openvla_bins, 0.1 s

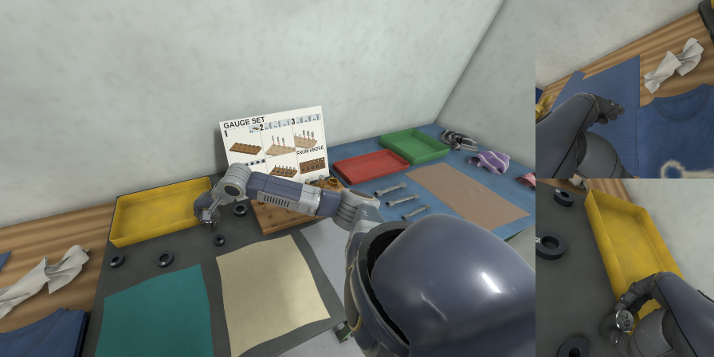R -187 137 674, 0 75 66, -91 -27 30, 21, tips 15 31 124, 24 66 125, 6 66 125, -10 42 57, -22 41 51. L -556 317 211, 0 75 66, 72 46 -52, 96, tips 15 12 123, 21 -106 124, 4 -106 125, -13 -107 122, -28 -104 102. Base. Head -34 41. Camera 600, 0 -75 -66

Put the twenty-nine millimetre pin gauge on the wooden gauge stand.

128 122 122 128 128 128 15 128 130 127 128 127 127 127 127 127 128 128 128 128 128 128 128 128 128 128 128 128 255 128 128 128 128 128 128 128 128 128 128 128 128 128 128 128 128 128 128 128 128
